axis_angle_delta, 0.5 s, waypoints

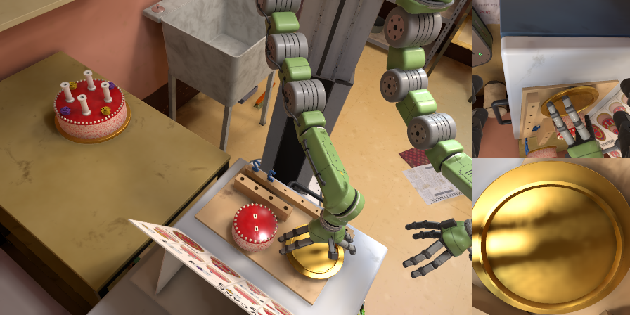R 612 102 35, -1 0 -100, 29 -96 0, 126, tips 19 -101 127, 18 102 129, -18 102 129, -18 -103 128. L 577 346 114, 10 -58 -81, 95 -19 25, 126, tips 19 74 146, 18 -74 146, -18 -74 146, -18 74 146. Base. Camera 1152 -86 990, -63 -9 -77, -26 96 10

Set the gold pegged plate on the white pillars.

right position: 0.1 0.0 -2.1; rotation: -0.39 -0.59 0.70 0.7; thumb: 0.0 0.0 0.0; index: 0.0 0.0 0.0; middle: 0.0 0.0 0.0; ring: 0.0 0.0 0.0
left position: 0.0 0.0 0.0; rotation: 0.24 0.89 -0.38 0.4; thumb: 0.0 0.0 0.0; index: 0.0 0.0 0.0; middle: 0.0 0.1 0.0; ring: 0.0 -0.1 0.0
base: 0.0 0.0 0.0
